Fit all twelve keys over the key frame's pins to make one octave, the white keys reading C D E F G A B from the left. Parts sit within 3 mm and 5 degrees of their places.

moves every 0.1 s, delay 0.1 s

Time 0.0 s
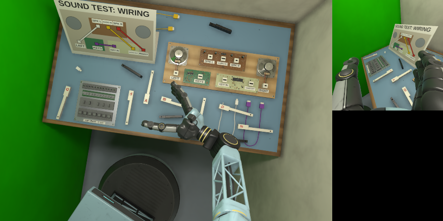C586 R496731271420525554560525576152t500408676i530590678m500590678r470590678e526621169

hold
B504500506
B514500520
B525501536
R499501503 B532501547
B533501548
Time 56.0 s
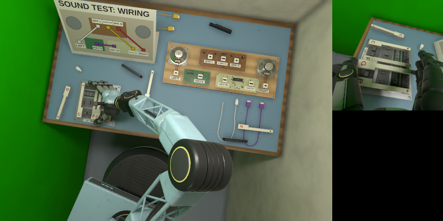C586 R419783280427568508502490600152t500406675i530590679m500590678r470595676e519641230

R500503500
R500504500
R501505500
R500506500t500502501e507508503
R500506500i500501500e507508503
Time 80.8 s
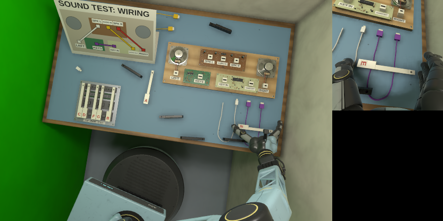C586 R608793251509578563600491498152t500396669i530602672m500602672r470602672e547637192

hold
hold
hold
Rt500503502i500496503m500494503r500495503
Rt500506504i500494503m500493504r500494504
Rt500509506i500494504r500494504
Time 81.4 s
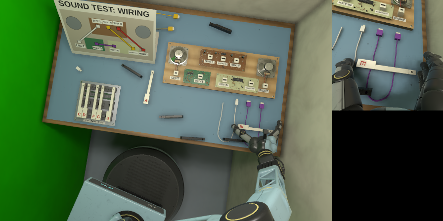C586 R608793251509577563600490498152t500398670i530600673m500599673r470600673e548638192

Rt500504503i500494503m500495503r500494503
Rt500505503i500496503m500495503r500494503
Rt500503501i500499500m500499500r500497501
Rt500504502r500497501
Rt500504502i500499500m500500499r500497502
R500497500m500499501r500496502
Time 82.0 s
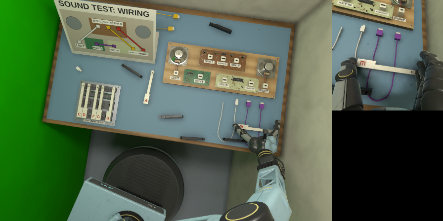C586 R608793251509577563600490498152t500404674i530593676m500593676r470594676e548638192

R500492500i500498501r500495502
R499487500i500498501m500498501r500494502
R499484500
R493482501499498500500
R483479503499496501500
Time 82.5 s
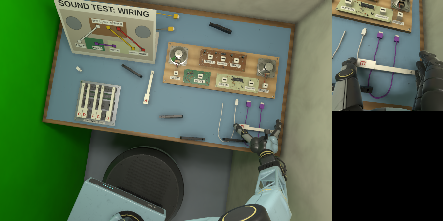C586 R608788251509577563600490498152t500404675i530591677m500591677r470593676e545635192

R471480505500493501500
R459485506500490500500
R450492507500489500500e484485497
R447497509500488500500e486488498
R447499508500488501500
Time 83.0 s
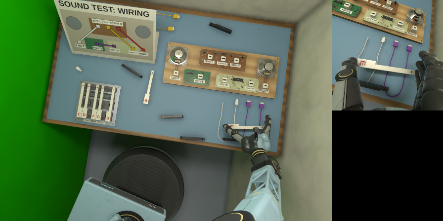C586 R590780254500578563599490511152t500404675i530591677m500591677r470593676e535625191

R446500508500488501500
R446500508500487501500
R446500509500487501500
R447501508500488501500
R447500508500488501500
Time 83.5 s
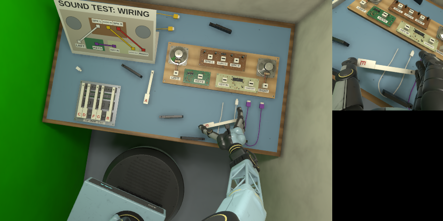C586 R561780258486578561594490533152t500404675i530591677m500591677r470593676e528621192

R447500508500488501500e489495504
R447500509500487500500e489495505
R447500509500487500500e487495507
R446500509499488501500e486496509
R447500508499488501500
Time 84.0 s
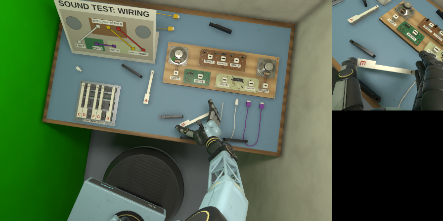C586 R531780263473578557584490554152t500404675i530591677m500591677r470593676e521617195

R447500508500488501500
R447500508500488501500
R446500509500487501500
R447499509500487500500
R447500508500488500500
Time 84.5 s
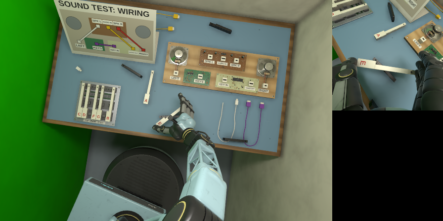C586 R502780267460578548570491571152t500404675i530591677m500591677r470593676e513616201

R446500508500488500500
R446499509500488501500
R447499509500488501500e487502513
R447500509500488500500e487503514
R447500509500488500500
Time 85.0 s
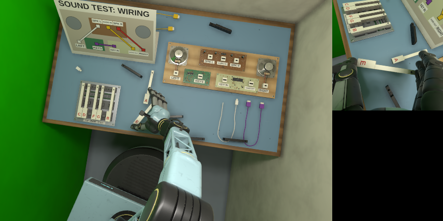C586 R473780272450578538552491585152t500404675i530591677m500591677r470593676e504616209

R446499509500488501500
R446499508500488501500
R447500508500488500500
R447500509500488500500
R446499509500488500500
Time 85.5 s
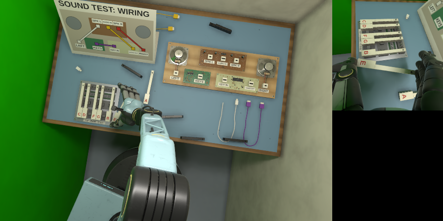C586 R443780276443578526531492595152t500404675i530591677m500591677r470593676e493618218

R449499508500489500500
R453500507500490501500e482507516
R460500507501491501500e485507514
R469499506501493500500e486505510
R476500503500495500500
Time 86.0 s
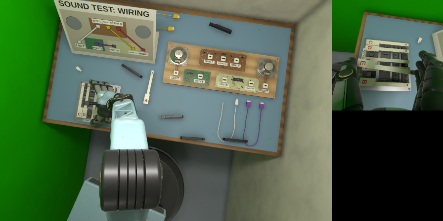C586 R417780281439578513511492599152t500404675i530591677m500591677r470593676e482621227

R484500503500497500500
R490502502500498500500
R492505501500498501500
R494505501
hold
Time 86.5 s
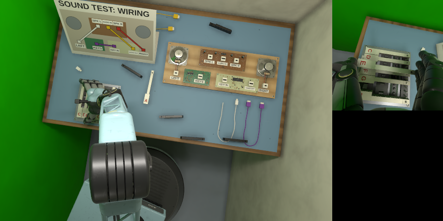C586 R408781282438578509504492600152t500404675i530591677m500591677r470593676e477624231

hold
hold
hold
R500503500500500498500
R500506499500500497500
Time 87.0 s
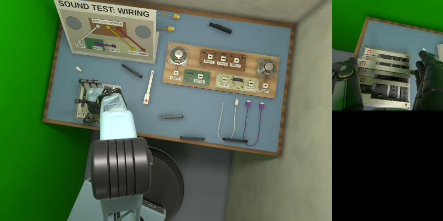C586 R407782282438578509504492600152t500404675i530591677m500591677r470593676e477624231

R500508500499500497500
R501508500499500497500
R500506500
R500504499
R500503499
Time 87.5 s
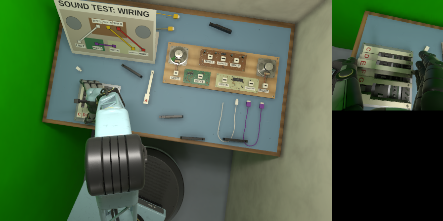C586 R407785282441581508504493600152t500405675i530591677m500591677r470594676e474625233

R500503499
R500504500
R500505500499500500500
R500505500
R500504499
